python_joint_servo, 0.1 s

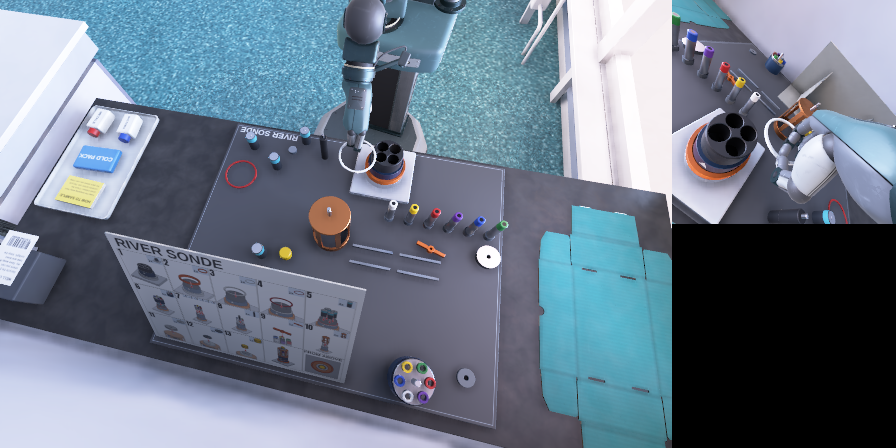R joints -10 2 133 8 -1, 492 90 128, 1 0 -100, 98 18 1, 0, tips 18 38 106, 20 52 108, 6 45 64. Torso joints 484. Base. Camera 909 216 732, -33 -15 -93, -36 93 -2
arm.servo_j([-0.172, 0.027, 2.317, 0.143, -0.010])
arm.gripper.move(0.000)
arm.move_thumb(0.018, 0.038, 0.106)
arm.move_index(0.020, 0.052, 0.108)
arm.move_middle(0.006, 0.045, 0.064)
torso.move(0.484)
base.move(0.000, 0.000, 0.000)

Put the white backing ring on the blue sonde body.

arm.servo_j([-0.271, -0.027, 2.371, 0.151, 0.001])
arm.move_thumb(0.018, 0.040, 0.105)
arm.move_index(0.020, 0.049, 0.106)
